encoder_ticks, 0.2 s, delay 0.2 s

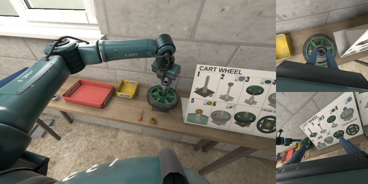R joints -11 47 60 143 -97 90 32, 344 -367 1102, 83 23 -51, 3 -93 -37, 110. L joints 94 16 -90 86 -105 74 46, 554 -16 988, 38 -18 -91, -43 -90 -1, 29. Torso joints 372. Base. Head 14 43. Camera 110 20 1305, 71 17 -68, 24 -97 0
1927,2588,2730,3677,947,3068,2408,110,3114,2231,1028,3026,857,2893,2576,29,372,0,0,2048,2205,2536

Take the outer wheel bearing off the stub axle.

1925,2587,2731,3678,947,3067,2407,110,3120,2230,1022,3025,862,2890,2577,0,373,0,0,2048,2204,2536
